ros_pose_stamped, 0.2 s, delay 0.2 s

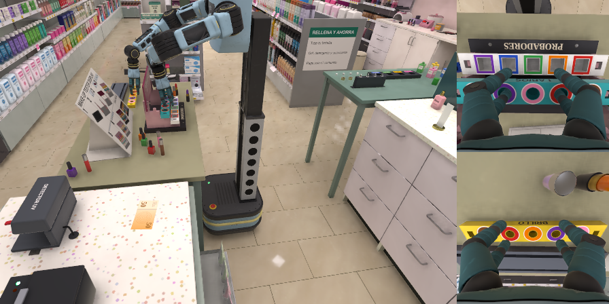R 562 -244 954, 8 0 -100, -3 100 0, 79, tips 19 -48 131, 19 48 131, -19 48 131, -19 -48 131. L 356 47 1001, -20 0 -98, 0 100 0, 63, tips 19 40 131, 19 -39 131, -19 -42 131, -19 42 131. Base. Camera 286 1383 1610, -15 -80 -58, -99 17 3
right_pose: {position: {x: 0.5618, y: -0.2437, z: 0.9541}, orientation: {x: -0.014, y: 0.999, z: -0.001, w: 0.040}}
right_gripper: {position: 0.0794}
right_thumb: {thumb_x: 0.0189, thumb_y: -0.0479, thumb_z: 0.1309}
right_index: {index_x: 0.0186, index_y: 0.0477, index_z: 0.1312}
right_middle: {middle_x: -0.0186, middle_y: 0.0479, middle_z: 0.1310}
right_ring: {ring_x: -0.0186, ring_y: -0.0478, ring_z: 0.1313}
left_pose: {position: {x: 0.3564, y: 0.0466, z: 1.0006}, orientation: {x: 0.001, y: -0.995, z: 0.002, w: 0.100}}
left_gripper: {position: 0.0632}
left_thumb: {thumb_x: 0.0188, thumb_y: 0.0400, thumb_z: 0.1310}
left_index: {index_x: 0.0186, index_y: -0.0395, index_z: 0.1309}
left_middle: {middle_x: -0.0186, middle_y: -0.0417, middle_z: 0.1311}
left_ring: {ring_x: -0.0186, ring_y: 0.0420, ring_z: 0.1309}
base: {forward: 0.0000, left: 0.0000, turn_left: 0.000}

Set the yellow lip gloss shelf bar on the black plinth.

right_pose: {position: {x: 0.5614, y: -0.2439, z: 0.9312}, orientation: {x: -0.014, y: 0.999, z: -0.001, w: 0.040}}
right_gripper: {position: 0.0796}
right_thumb: {thumb_x: 0.0188, thumb_y: -0.0481, thumb_z: 0.1309}
right_index: {index_x: 0.0186, index_y: 0.0476, index_z: 0.1309}
right_middle: {middle_x: -0.0186, middle_y: 0.0479, middle_z: 0.1307}
right_ring: {ring_x: -0.0186, ring_y: -0.0477, ring_z: 0.1309}
left_pose: {position: {x: 0.3561, y: 0.0465, z: 1.0007}, orientation: {x: 0.001, y: -0.995, z: 0.002, w: 0.101}}
left_gripper: {position: 0.0634}
left_thumb: {thumb_x: 0.0187, thumb_y: 0.0399, thumb_z: 0.1309}
left_index: {index_x: 0.0186, index_y: -0.0398, index_z: 0.1309}
left_middle: {middle_x: -0.0186, middle_y: -0.0117, middle_z: 0.1261}
left_ring: {ring_x: -0.0186, ring_y: 0.0120, ring_z: 0.1259}
base: {forward: -0.0001, left: 0.0002, turn_left: 0.000}
